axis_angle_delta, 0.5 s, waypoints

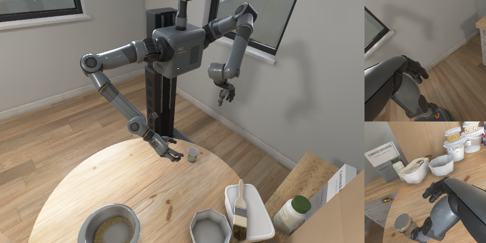R 453 -359 115, 31 76 -57, 90 -42 -7, 72, tips 17 2 123, 28 91 125, 6 92 125, -13 40 67. L 441 -12 242, 2 -3 -100, -1 -100 3, 58, tips 17 -9 124, 27 -84 125, 6 -84 124, -13 -40 66. Camera 904 -822 846, -52 55 -65, 68 73 8

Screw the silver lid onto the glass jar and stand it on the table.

done
